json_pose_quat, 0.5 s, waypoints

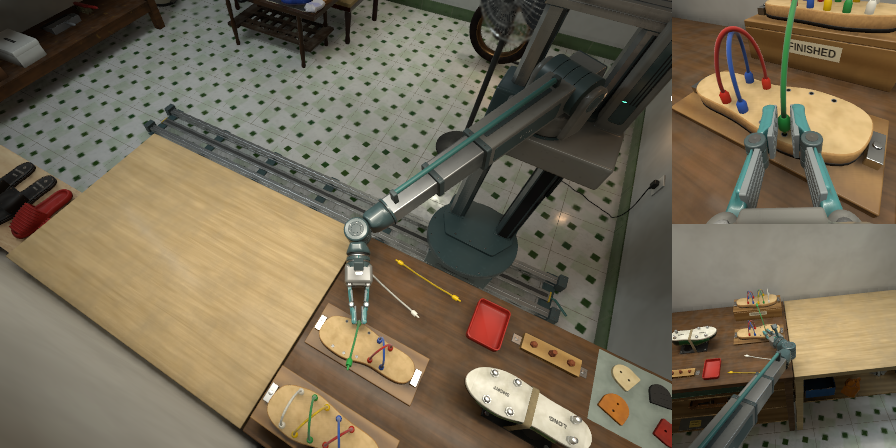R 848 -177 67, 82 52 -24, 54 -84 1, 12. Base. Camera 1109 -62 947, -45 -31 -84, -55 84 -1
{"arm": {"position": [0.848, -0.177, 0.067], "rotation": [0.171, -0.755, -0.223, -0.593], "gripper": 0.012}, "base": [0.000, 0.000, 0.000]}

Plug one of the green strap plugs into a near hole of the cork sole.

{"arm": {"position": [0.848, -0.176, 0.046], "rotation": [0.175, -0.752, -0.225, -0.594], "gripper": 0.000}}
